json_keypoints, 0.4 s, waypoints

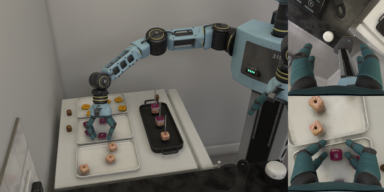R 634 -389 29, 29 28 -91, 69 -73 0, 46, tips 19 -31 131, 19 31 131, -19 31 131, -19 -31 131. L 399 163 284, 0 0 -100, 0 -100 0, 112, tips 19 66 131, 19 -66 131, -19 -66 131, -19 66 131. Base. Camera 1164 384 837, -59 -59 -56, -70 71 -1
{"right": {"points": [599.1, -423.1, 138.4, 611.9, -365.2, 29.0, 657.0, -413.1, 28.7], "thumb": [18.6, -31.1, 131.3], "index": [18.6, 31.0, 131.1], "middle": [-18.6, 31.2, 131.1], "ring": [-18.6, -31.1, 130.9]}, "left": {"points": [399.1, 163.2, 403.6, 398.8, 97.6, 283.5, 398.8, 229.3, 283.8], "thumb": [18.6, 66.1, 131.0], "index": [18.6, -66.1, 131.1], "middle": [-18.6, -66.1, 131.1], "ring": [-18.6, 66.1, 131.0]}, "base": [0.0, 0.0, 0.000]}

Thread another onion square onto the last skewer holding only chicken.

{"right": {"points": [599.0, -423.5, 135.5, 619.4, -373.8, 26.1, 649.4, -405.5, 25.9], "thumb": [18.6, -19.1, 131.3], "index": [18.6, 19.0, 131.1], "middle": [-18.6, 19.2, 131.1], "ring": [-18.6, -19.2, 131.0]}, "left": {"points": [398.9, 163.4, 403.7, 398.6, 97.7, 283.6, 398.6, 229.4, 283.8]}, "base": [0.1, 0.0, 0.000]}
